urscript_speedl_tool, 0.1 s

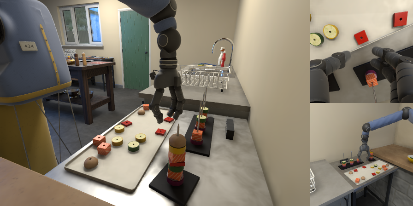R 47 248 553, 1 100 0, 75 -1 66, 45, tips 0 -34 177, 15 33 178, -15 33 178. Camera 340, 0 34 94, 100 -1 0

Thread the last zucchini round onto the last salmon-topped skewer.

speedl(in_tool([0.000, -0.226, 0.011, 0.00, 0.01, 1.00]), a=5)
rq_move(180)
set_thumb([0.000, 0.000, 0.000])
set_index([0.000, 0.000, 0.000])
set_middle([0.000, 0.000, 0.000])
